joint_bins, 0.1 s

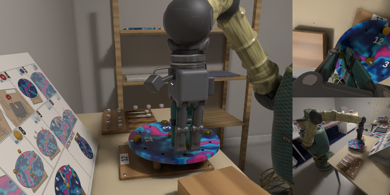R joints 140 -6 51 75 -28 -76 58, 717 223 89, 0 -1 -100, -9 -100 1, 15. Torso joints 247. Camera 889 598 284, -23 -94 -25, -97 24 -2

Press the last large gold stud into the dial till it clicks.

128 128 128 128 128 128 128 24 128
